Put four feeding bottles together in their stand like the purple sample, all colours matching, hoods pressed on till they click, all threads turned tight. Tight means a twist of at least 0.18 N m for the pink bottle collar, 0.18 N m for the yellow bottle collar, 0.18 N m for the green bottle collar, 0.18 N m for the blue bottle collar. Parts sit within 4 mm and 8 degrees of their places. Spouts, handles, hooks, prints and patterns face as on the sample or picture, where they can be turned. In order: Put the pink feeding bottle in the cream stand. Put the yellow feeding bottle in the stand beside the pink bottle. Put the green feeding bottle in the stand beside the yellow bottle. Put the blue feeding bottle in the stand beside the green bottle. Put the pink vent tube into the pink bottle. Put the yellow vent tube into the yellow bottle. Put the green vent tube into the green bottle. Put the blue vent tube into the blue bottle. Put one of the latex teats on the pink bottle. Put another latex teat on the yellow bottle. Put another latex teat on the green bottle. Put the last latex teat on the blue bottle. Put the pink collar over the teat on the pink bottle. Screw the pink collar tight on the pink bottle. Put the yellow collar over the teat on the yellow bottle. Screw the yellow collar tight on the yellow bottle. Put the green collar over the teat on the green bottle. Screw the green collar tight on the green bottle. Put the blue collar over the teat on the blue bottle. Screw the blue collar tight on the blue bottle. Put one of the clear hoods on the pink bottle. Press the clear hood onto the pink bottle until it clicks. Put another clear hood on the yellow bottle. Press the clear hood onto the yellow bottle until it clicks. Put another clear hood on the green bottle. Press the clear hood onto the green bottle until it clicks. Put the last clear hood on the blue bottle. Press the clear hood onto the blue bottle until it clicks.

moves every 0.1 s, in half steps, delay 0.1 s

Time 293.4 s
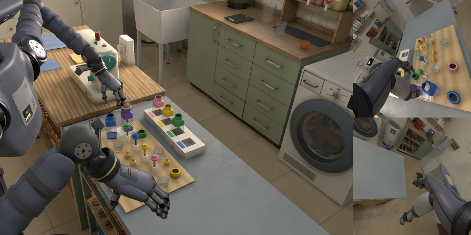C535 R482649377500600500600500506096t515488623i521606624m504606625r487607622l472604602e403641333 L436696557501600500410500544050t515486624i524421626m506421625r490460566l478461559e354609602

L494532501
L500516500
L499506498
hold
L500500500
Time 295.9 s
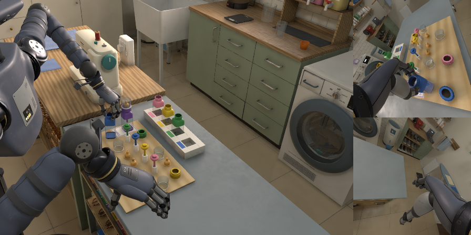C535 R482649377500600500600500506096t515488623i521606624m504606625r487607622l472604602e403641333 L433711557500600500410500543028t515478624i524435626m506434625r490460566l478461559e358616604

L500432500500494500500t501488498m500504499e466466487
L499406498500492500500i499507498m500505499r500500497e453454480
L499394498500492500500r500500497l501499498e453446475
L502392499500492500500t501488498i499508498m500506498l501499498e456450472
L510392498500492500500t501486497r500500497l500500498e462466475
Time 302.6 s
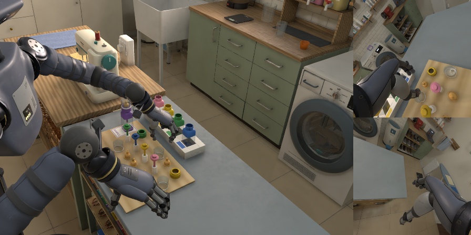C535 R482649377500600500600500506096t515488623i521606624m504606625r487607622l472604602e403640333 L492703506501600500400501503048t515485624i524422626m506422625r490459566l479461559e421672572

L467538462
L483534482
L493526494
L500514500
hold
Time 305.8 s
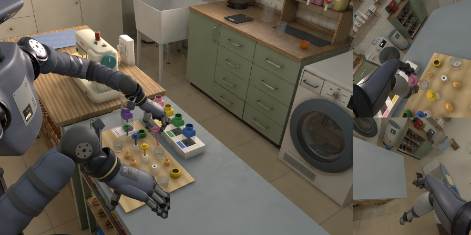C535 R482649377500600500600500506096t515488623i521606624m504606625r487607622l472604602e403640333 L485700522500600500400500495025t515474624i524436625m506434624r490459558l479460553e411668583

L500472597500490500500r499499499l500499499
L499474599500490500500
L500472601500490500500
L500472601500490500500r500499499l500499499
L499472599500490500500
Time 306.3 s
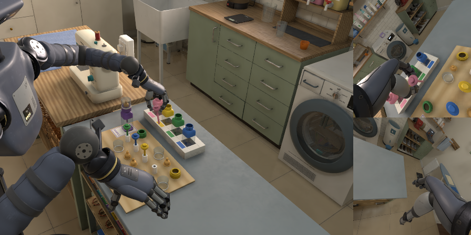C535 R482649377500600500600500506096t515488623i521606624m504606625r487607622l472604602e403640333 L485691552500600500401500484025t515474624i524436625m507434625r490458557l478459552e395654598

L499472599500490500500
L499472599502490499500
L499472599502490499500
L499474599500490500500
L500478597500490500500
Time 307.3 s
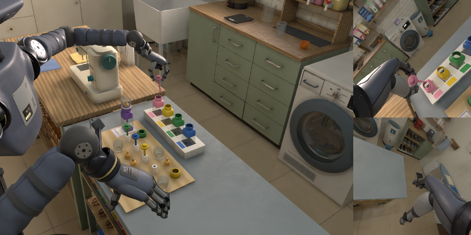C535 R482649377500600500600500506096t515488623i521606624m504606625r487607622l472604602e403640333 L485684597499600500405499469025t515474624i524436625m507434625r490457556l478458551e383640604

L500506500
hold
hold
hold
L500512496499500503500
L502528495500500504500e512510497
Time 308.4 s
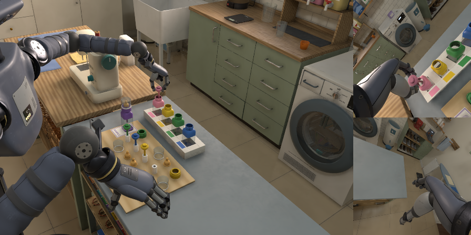C535 R482649377500600500600500506096t515488623i521606624m504606625r487607622l472604602e403641333 L486701596489599498406489469024t515474624i524435625m506434625r490457556l478458551e389648601

L497534499
L498524501
L497522499t501491498i499505498m500503499
Lt500496500i500501500m500500501
L497518499500498504500t499500500i500498500m500498502
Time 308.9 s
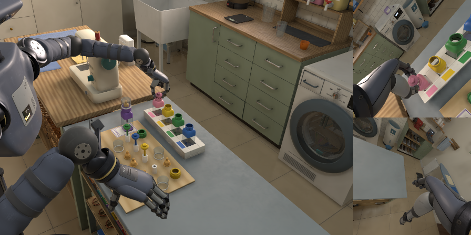C535 R482649377500600500600500506096t515488623i521606624m504606625r487607622l472604602e403641333 L486707597488599499406489469024t516475624i524436625m506436623r490457556l478458551e389649601

Lt499501500i500496501m500496503
Lt499501499i500495500m500494502
Lt500502499i500495500m500492503
Lt499505500i500491500m501486504r500500503l501502502
Lt499505500i500493500m501484505r500501504l500501503
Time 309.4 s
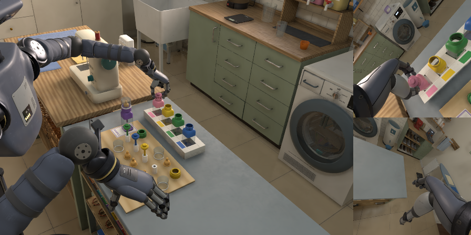C535 R482649377500600500600500506096t515488623i521606624m504606625r487607622l472604602e403641333 L486707597488599499406488468030t516479624i524432625m505437621r490457556l478458551e390650601

Lt499503500m501482505r500502507l500501504
Lt500499500m501481506r500501504l500501503
Lm501481506r500500504l501503504
Lm501482505r500500502l501502503
L497520499m502482505r500500502l501501503
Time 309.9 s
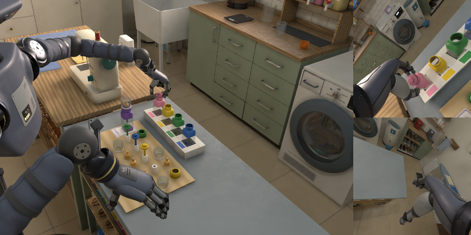C535 R482649377500600500600500506096t515488623i521606624m504606625r487607622l472604602e403641333 L486707597488599500406489468041t515482624i524425625m506428622r490459563l478460556e389650601

Lm502482505r500500502
L499520498t500505500i500495500m502477505r500500502
L502516499i500494500m501476505r500501501l500499501
L504512498m501476504
L506508499i500498500m500476503
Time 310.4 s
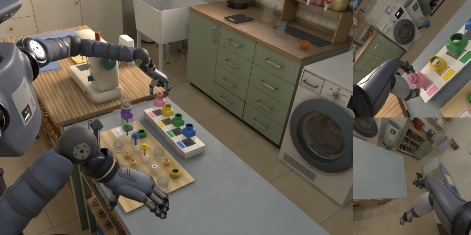C535 R482649377501600500600499506096t515488623i521606624m504606625r487607622l472604602e403641333 L486706597488599500406489467048t515485624i524421625m507423624r490459566l479461559e389649601

L508494503i500501500m499507499
Li500501500m499516498
Lm499516498
Lm500508498
Lm500503499
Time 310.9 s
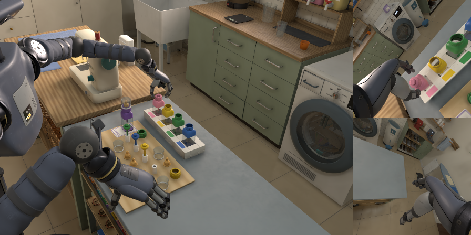C535 R482649377500600500600500506096t515488623i521606624m504606625r487607622l472604602e403641333 L487707597486599499406487468054t515487624i524420625m506416626r490460566l479461559e390650600

hold
hold
L500482500
L498464496499500498500t500495500i500503500m500502500
L495444480499504498500t500498500i500502500m500503500
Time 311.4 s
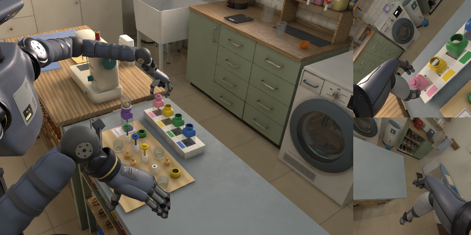C535 R482649377500600500600500506096t515488623i521606624m504606625r487607622l472604602e403641333 L487705597486599498406487468052t515487624i524420625m506419625r490460566l479461559e390650601

L492436459498506496500t500496500i500502500m500502500
L489458433500508496500t500501500
L485492410500508496500
L485512399498508496500
L485518399498508496500
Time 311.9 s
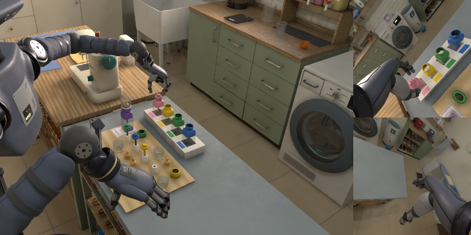C535 R482649377500600500600500506096t515488623i521606624m504606625r487607622l472604602e403641333 L484694583490600499404490473048t515484624i524422625m506421625r490460566l479461559e389647602

L484522402500508496500
L485522399500508496500
L485522399498508496500
L483522400498508496500e529538476
L484520402500508496500e533538472
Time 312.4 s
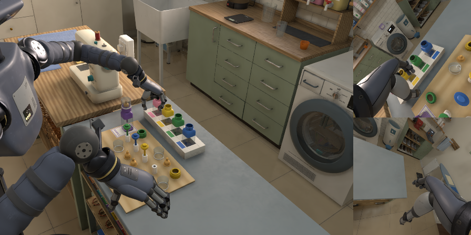C535 R482649377500600500600500506096t515488623i521606624m504606625r487607622l472604602e403641333 L480700554494600499402494481048t515485624i524422625m506421625r490460566l479461559e393655598

L485520401500508496500e537544465
L485522399500508496500e539548460
L484522402500506496500
L484518413501506497500
L487518429501506497500
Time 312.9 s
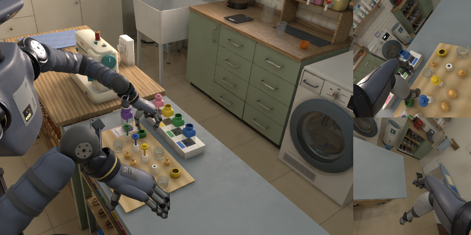C535 R482649377500600500600500506096t515488623i521606624m504606625r487607622l472604602e403641333 L476706527499600500401499487048t515485624i524422625m506421625r490460566l479461559e403668588

L493520455
L496520482
L498514496
L500506500
hold
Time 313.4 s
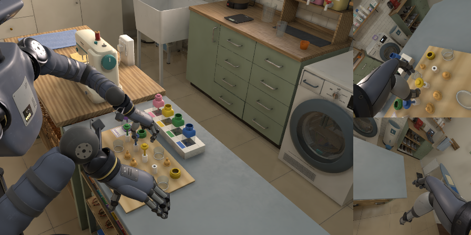C535 R482649377500600500600500506096t515488623i521606624m504606625r487607622l472604602e403641333 L474710516500600500401500490048t515485624i524422625m506421625r490460566l479461559e406674581

hold
L500500500
hold
hold
L501510502
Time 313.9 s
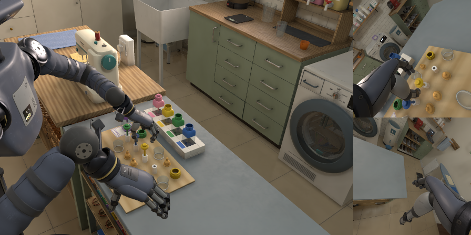C535 R482649377500600500600500506096t515488623i521606624m504606625r487607622l472604602e403641333 L474711516500600500400500490048t515485624i524422625m506421625r490460566l479461559e406674581

L501520502
L500530500
L498534501t500496500i500504500m500504500
L498528501t500495500i500505500
L500520500i500505500m500505500
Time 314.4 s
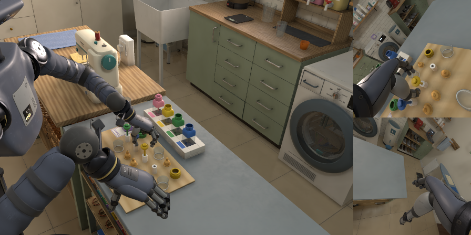C535 R482649377500600500600500506096t515488623i521606624m504606625r487607622l472604602e403641333 L474717516500600500400500490045t515483624i524424625m506423625r490460566l479461559e404676581

Lt500496500i500505500m500504500
Lt500496500i500505500m500504500
L500500500i500505500m500504500
Lt500496500i500505500m500504500
Lt500496500i500505500m500504500
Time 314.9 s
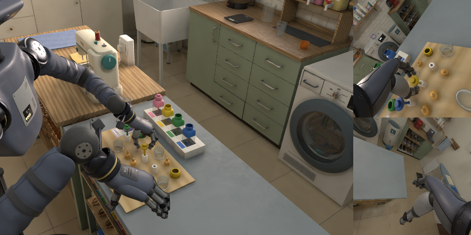C535 R482649377500600500600500506096t515488623i521606624m504606625r487607622l472604602e403641333 L474719516500600500400500490032t515477624i524431625m506430625r490460566l479461559e404677581

Lt500499500i500503500m500504500
Lt500501500i500500499m500505500
L500496500500498500500t500495499i499503499m500501500
L500482500t501488498i499505499m500502499r500499498l500500498
L501464502m500501499r500500497
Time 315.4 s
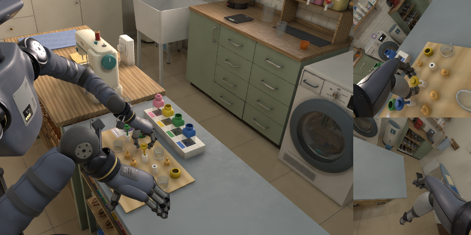C535 R482649377500600500600500506096t515488623i521606624m504606625r487607622l472604602e403641333 L474719516500600500401500489029t515478624i524434625m506433626r490460566l479461559e404677581

L502438510500498500500t501490498m500503499l501500497
L507420521i499507498m500504498r500500497e519464518
L519430551500494500500m500505498r500500497l501499498
L530450581500492500500t500491498l500500498
L534458594500492500500t500489498r500500497l500500498
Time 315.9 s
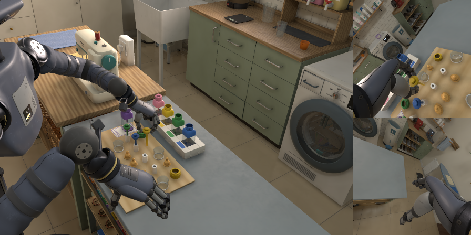C535 R482649377500600500600500506096t515488623i521606624m504606625r487607622l472604602e403641333 L477702524500600500401500486028t515476624i524434625m507433625r490460561l479460556e406670585

L535458596500492500500l500500498
L534458594500490500500t501488498r500499497l500499498
L534460592500490500500t502488497l500499498
L535460592500490500500t502487497i499507498m499505498r500499498l500499498
L536458593500490500500
